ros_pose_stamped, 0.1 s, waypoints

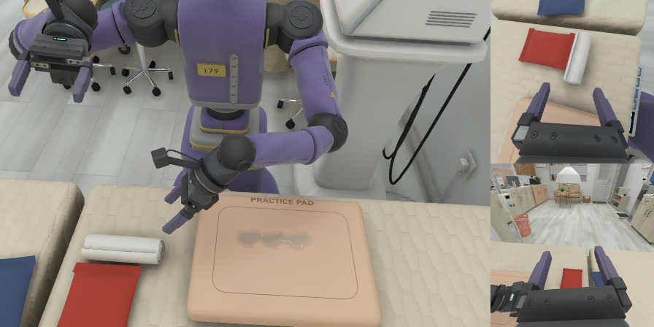R 443 -212 1002, 99 9 -7, 10 -98 14, 68. L 459 -70 739, 26 -66 -71, -97 -15 -22, 68. Camera 839 57 1337, -65 1 -76, -4 100 4
right_pose: {position: {x: 0.4425, y: -0.2117, z: 1.0023}, orientation: {x: 0.727, y: 0.085, z: 0.681, w: 0.020}}
right_gripper: {position: 0.0680}
left_pose: {position: {x: 0.4587, y: -0.0704, z: 0.7388}, orientation: {x: 0.673, y: -0.632, z: 0.346, w: 0.165}}
left_gripper: {position: 0.0680}

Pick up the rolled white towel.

right_pose: {position: {x: 0.4428, y: -0.2115, z: 1.0022}, orientation: {x: 0.727, y: 0.085, z: 0.681, w: 0.020}}
left_pose: {position: {x: 0.4644, y: -0.0844, z: 0.7203}, orientation: {x: 0.659, y: -0.653, z: 0.331, w: 0.173}}
